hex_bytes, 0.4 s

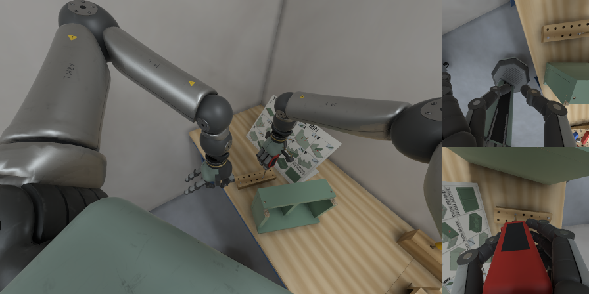R 214 593 408, 0 100 -2, -89 -1 -46, 36, tips 0 -26 144, 23 26 146, 0 28 145, -23 22 146. L -13 518 256, -1 100 0, 100 1 8, 16, tips 0 18 145, 23 -103 129, 0 -16 147, -23 -102 129. Base. Camera 776, 0 77 64, 100 0 0

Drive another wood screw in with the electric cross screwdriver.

7FF80882B800800800D538008008008007F07FF80080C80B800800800800800800800800800DF8800800800800800800800800800800800800800800800
